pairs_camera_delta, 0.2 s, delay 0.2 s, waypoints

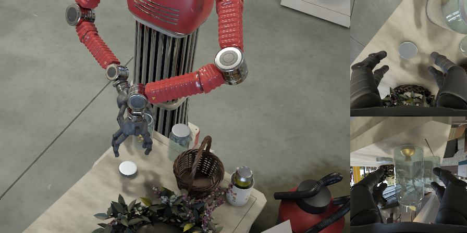R -142 31 1912, 39 88 -28, 88 -28 38, 104, tips 18 -60 146, 18 60 146, -18 60 146, -18 -60 147. L -161 121 1784, -16 79 59, 95 -4 31, 94, tips 19 55 147, 18 -55 147, -18 -55 147, -18 55 146. Camera 2237, 9 -69 -71

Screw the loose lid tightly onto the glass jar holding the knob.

R: position x=+11 y=+26 z=-8 rotation rx=-0.3 ry=-0.3 rz=+0.4 grip=+1 thumb thumb_x=+0 thumb_y=+0 thumb_z=+0 index index_x=+0 index_y=+0 index_z=+0 middle middle_x=+0 middle_y=+0 middle_z=+0 ring ring_x=+0 ring_y=+0 ring_z=+0 | L: position x=-11 y=+40 z=+14 rotation rx=+10.9 ry=-10.0 rz=-13.4 grip=+1 thumb thumb_x=+0 thumb_y=+0 thumb_z=+0 index index_x=+0 index_y=-1 index_z=+0 middle middle_x=+0 middle_y=+0 middle_z=+0 ring ring_x=+0 ring_y=+1 ring_z=+0
